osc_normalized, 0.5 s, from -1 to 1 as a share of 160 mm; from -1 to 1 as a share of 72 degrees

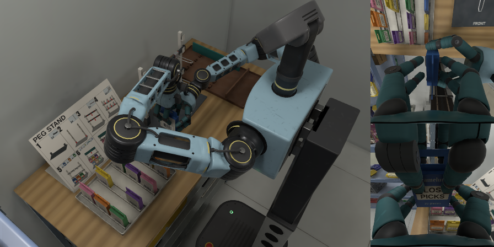R 388 95 1117, -2 98 -20, 100 2 1, 65, tips 18 -40 131, 19 41 131, -19 41 131, -19 -40 131. L 388 98 1157, 0 0 -100, 3 -100 0, 32, tips 19 24 131, 19 -24 131, -19 -24 131, -19 24 131. Base. Camera -84 669 2015, 36 -52 -77, -82 -58 0

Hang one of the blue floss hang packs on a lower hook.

[0.000, 0.000, 0.000, 0.000, 0.000, 0.000, 0.11, 0.000, 0.000, 0.000, 0.000, 0.000, 0.000, 0.000, 0.000, 0.000, 0.000, 0.000, 0.000, 0.011, 0.017, 0.250, 0.000, 0.000, 0.000, 0.41, 0.000, 0.000, 0.000, 0.000, 0.000, 0.000, 0.000, 0.000, 0.000, 0.000, 0.000, 0.000, 0.000, 0.000, 0.000]
